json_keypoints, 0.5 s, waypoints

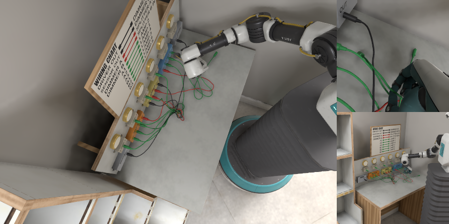R 269 -526 825, 21 -8 -97, -88 -44 -15, 0, tips 17 39 106, 20 47 107, 6 44 72, -10 40 64, -21 39 57. Base. Camera 581 -51 1985, -8 -28 -96, -89 46 -6
{"arm": {"points": [244.3, -516.2, 942.3, 277.9, -521.9, 826.8, 260.2, -530.7, 823.8], "thumb": [17.3, 38.8, 105.7], "index": [19.9, 47.5, 106.7], "middle": [6.5, 43.7, 71.6], "ring": [-9.7, 40.2, 63.5], "little": [-21.0, 39.3, 57.3]}, "base": [0.0, 0.0, 0.000]}

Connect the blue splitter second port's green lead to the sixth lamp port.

{"arm": {"points": [235.1, -517.1, 975.7, 268.8, -522.5, 860.2, 251.0, -531.5, 857.2], "thumb": [18.2, 47.5, 101.3], "index": [21.3, 39.0, 101.1], "middle": [6.5, 43.8, 65.8], "ring": [-9.6, 40.2, 58.7], "little": [-20.7, 39.5, 52.9]}}
